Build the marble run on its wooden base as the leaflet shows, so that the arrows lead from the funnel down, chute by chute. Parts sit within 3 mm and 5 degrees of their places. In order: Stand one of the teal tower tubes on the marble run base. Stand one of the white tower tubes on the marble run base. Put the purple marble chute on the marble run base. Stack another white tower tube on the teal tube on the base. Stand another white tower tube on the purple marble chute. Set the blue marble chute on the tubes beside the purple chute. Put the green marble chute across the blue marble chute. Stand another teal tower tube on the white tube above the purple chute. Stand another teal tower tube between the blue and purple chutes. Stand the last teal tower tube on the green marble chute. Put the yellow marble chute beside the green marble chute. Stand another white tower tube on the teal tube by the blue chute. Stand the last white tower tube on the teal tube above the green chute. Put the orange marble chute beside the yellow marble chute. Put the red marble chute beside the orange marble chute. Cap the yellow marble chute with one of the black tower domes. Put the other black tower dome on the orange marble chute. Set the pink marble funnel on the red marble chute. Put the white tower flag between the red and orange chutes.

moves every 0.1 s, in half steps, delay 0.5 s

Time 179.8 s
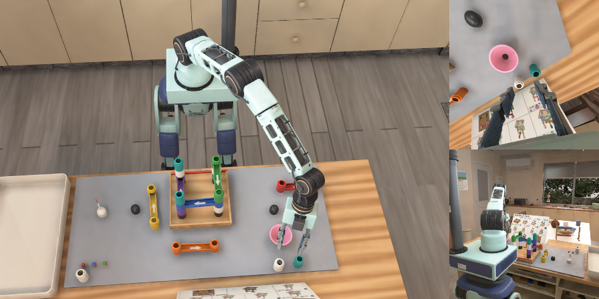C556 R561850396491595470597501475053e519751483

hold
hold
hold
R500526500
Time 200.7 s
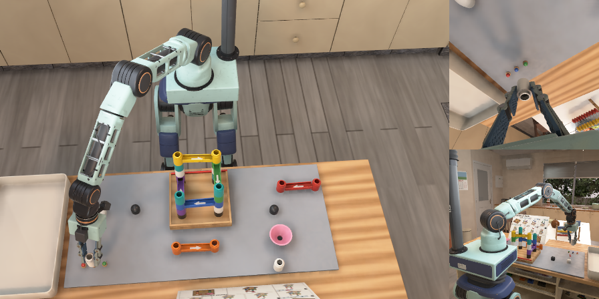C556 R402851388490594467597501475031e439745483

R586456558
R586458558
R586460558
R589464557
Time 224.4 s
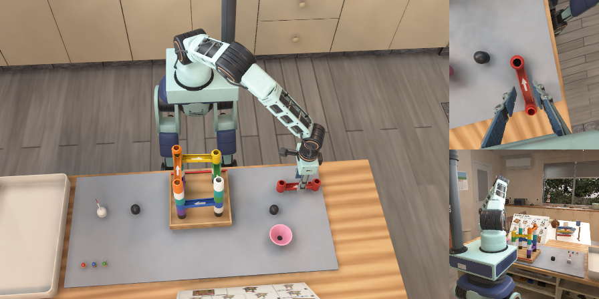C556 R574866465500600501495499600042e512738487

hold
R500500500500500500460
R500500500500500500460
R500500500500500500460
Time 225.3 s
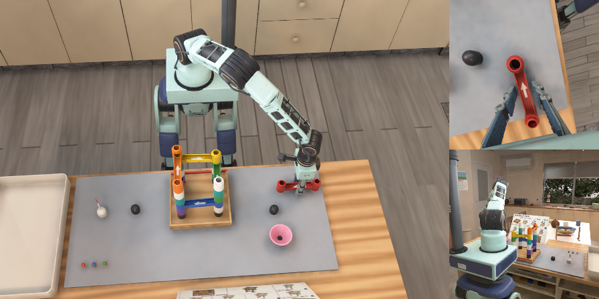C556 R574872465500600501495499600035e515741486

R490448496
R473428495e455454512
R456420492
R439416488
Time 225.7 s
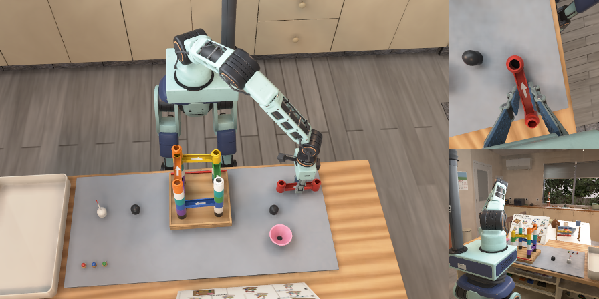C556 R574872465500600501495499600023e515741486

R431418490
R426424490
R422424490
R420426488
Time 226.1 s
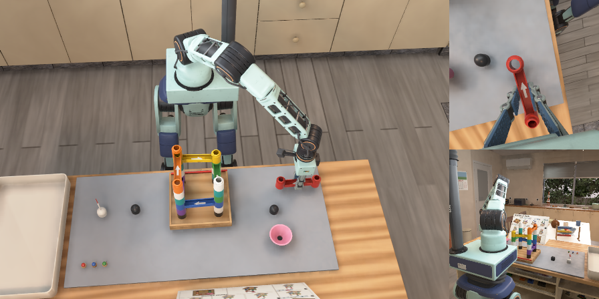C556 R571863465500600500495500600023e509735488

R422430490
R419432487502498501500
R417432486
R417434486
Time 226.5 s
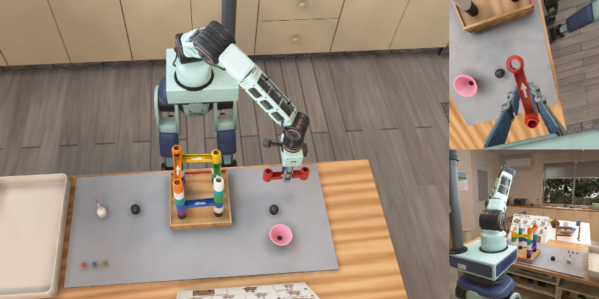C556 R557845462500600500495500600023e495721494

R416434484501500503500
R414438480
R413440477
R414442473
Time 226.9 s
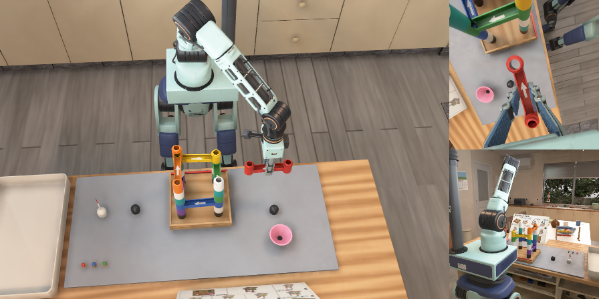C556 R540829460500600500494500600023e481711505

R414444468
R414450464
R412454455
R418466450e469508486
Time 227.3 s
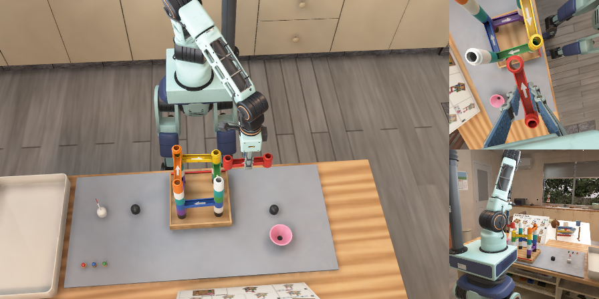C556 R521815456500600500494500600023e473704517

R426480448
R442502453499498502500
R462518463
R480526476
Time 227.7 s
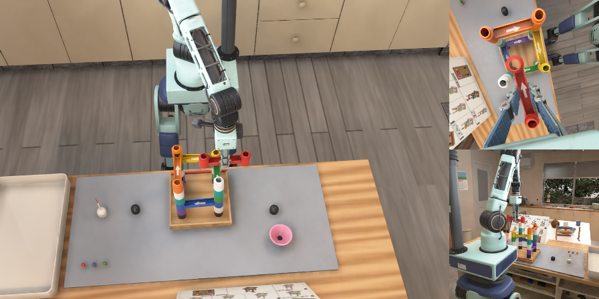C556 R503803449500600501494499600023e469702524

R493526489
R499518497
hold
R500500500
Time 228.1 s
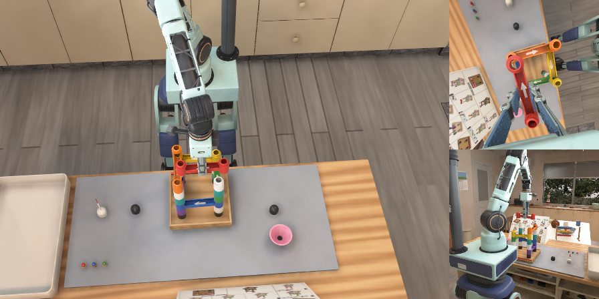C556 R487798439500600501493499600023e462704519

hold
hold
R500512500
R501522503501500498500
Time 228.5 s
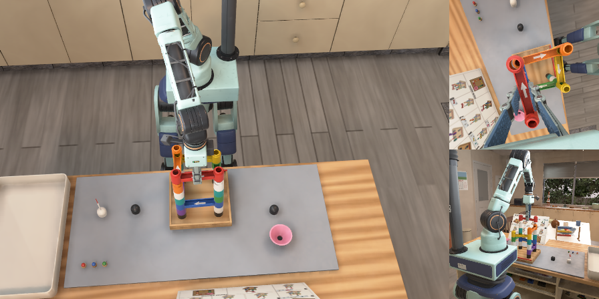C556 R484803435500600501493499600023e460707515

R501524503
R499520502
R500516500
R500512500
hold
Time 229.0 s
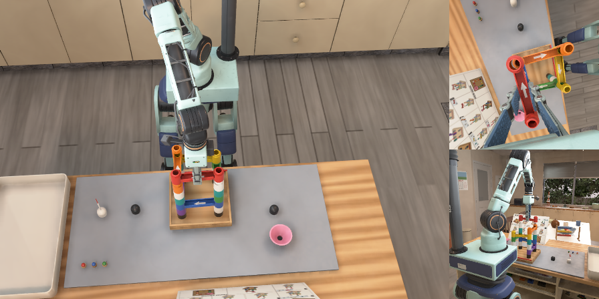C556 R484804435500600500493499600023e460707515

hold
R500504500500500500510
hold
hold
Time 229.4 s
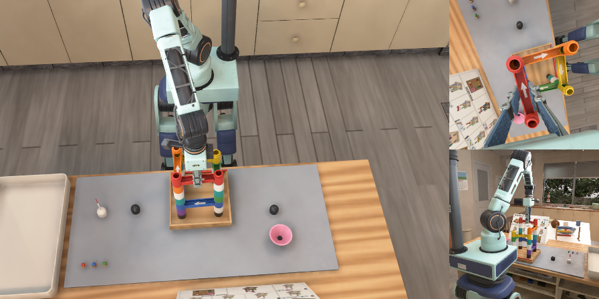C556 R484809435500600501493499600023e460708513

hold
hold
hold
R500470500500500500520
